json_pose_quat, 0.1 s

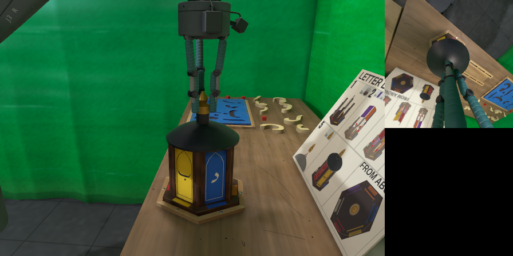R 401 -353 219, -3 0 -100, 20 98 -1, 27. Base. Camera -200 -404 383, 93 11 -34, 12 -99 0
{"arm": {"position": [0.401, -0.353, 0.219], "rotation": [0.015, -0.099, -0.995, 0.001], "gripper": 0.027}, "base": [0.000, 0.000, 0.000]}

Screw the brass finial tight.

{"arm": {"position": [0.401, -0.354, 0.219], "rotation": [0.015, -0.110, -0.994, 0.001], "gripper": 0.021}}
